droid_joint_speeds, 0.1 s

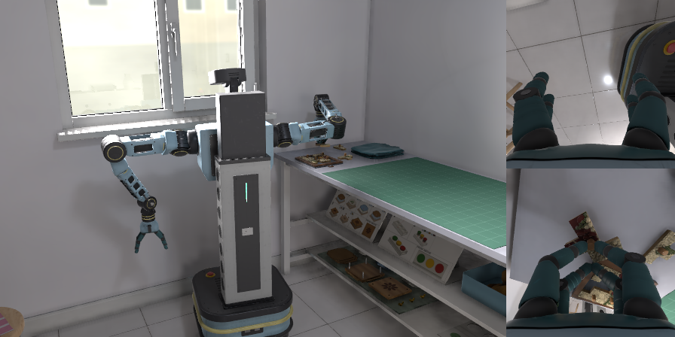R joints 54 92 -36 87 -90 107 -44, 378 -562 826, 0 -1 -100, -77 -64 0, 7, tips 19 -11 131, 19 12 131, -19 7 131, -19 -4 130. L joints 55 104 -134 127 -156 32 -30, 101 394 458, 0 0 -100, 0 -100 0, 112, tips 19 66 131, 19 -66 131, -19 -66 131, -19 66 131. Torso joints 452. Base. Camera -1837 407 1365, 93 -24 -28, -26 -97 -2

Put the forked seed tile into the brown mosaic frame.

[0.57, 0.24, -0.66, 0.45, 0.20, -0.12, 2.00, 1.00, 0.000, 0.000, 0.000, 0.000, 0.000, 0.000, 0.000, 0.000, 0.000, 0.000, 0.000, 0.000, 0.01, -0.03, -0.02, -0.02, -0.02, -0.01, 0.03, 0.00, 0.000, 0.000, 0.000, 0.000, 0.000, 0.000, 0.000, 0.000, 0.000, 0.000, 0.000, 0.000, 0.006, 0.000, 0.000, 0.00]
